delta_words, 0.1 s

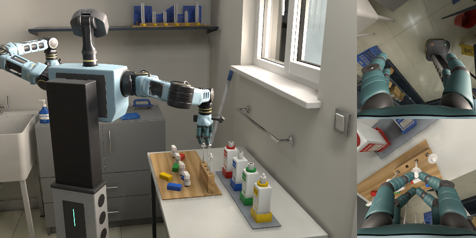R 118 601 1680, 0 100 0, -34 0 -94, 5, tips 19 -10 131, 19 11 131, -19 4 130, -19 -6 130. L -688 404 2080, 0 100 0, 95 0 -31, 112, tips 19 66 131, 19 -66 131, -19 -66 131, -19 66 131. Base. Camera 840, 0 28 96, 100 0 0

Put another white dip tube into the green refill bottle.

R right 5 up 76 near 1 tipaway 0 close 5t500515493i500477488m500480487r500520488 L right 0 tipaway 0 B500500500
